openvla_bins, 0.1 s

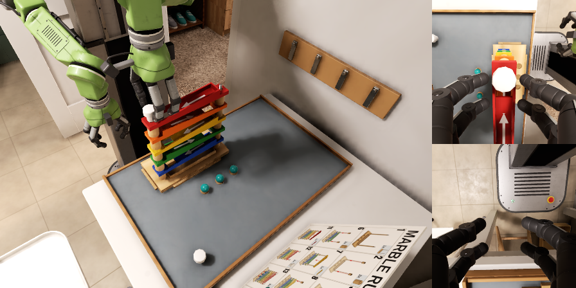R -328 -25 831, -11 59 80, 79 -44 43, 44, tips 18 -30 146, 18 30 147, -18 30 146, -18 -30 147. L -129 -83 585, -6 65 76, -61 -63 49, 37, tips 18 27 146, 18 -27 146, -18 -27 146, -18 26 146. Base. Camera 1446, 6 -65 -76

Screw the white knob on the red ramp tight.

128 128 128 128 128 128 88 128 128 128 128 128 128 128 128 128 128 128 128 125 127 129 131 99 94 73 128 126 128 128 129 128 128 128 128 128 128 128 128 128 128
